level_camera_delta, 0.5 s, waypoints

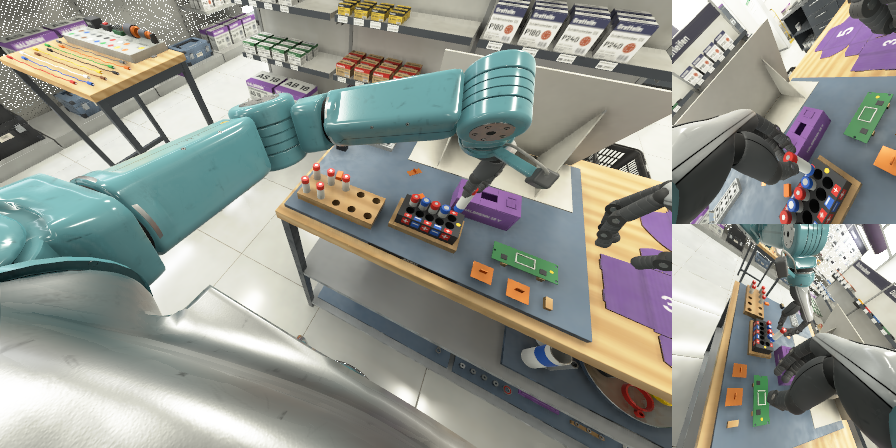R 375 268 148, 0 100 0, -45 0 89, 22, tips 15 28 124, 24 66 126, 7 65 125. L 255 325 309, 1 100 1, -74 1 -67, 10, tips 15 -35 125, 25 -60 126, 6 -59 125. Base. Camera 478, 0 82 57, 100 0 0

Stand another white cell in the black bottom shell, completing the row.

R500500500500500500499t500499500i500500500m500500500 L499524500500500500490t502490497i498509497m500502499 B500500500
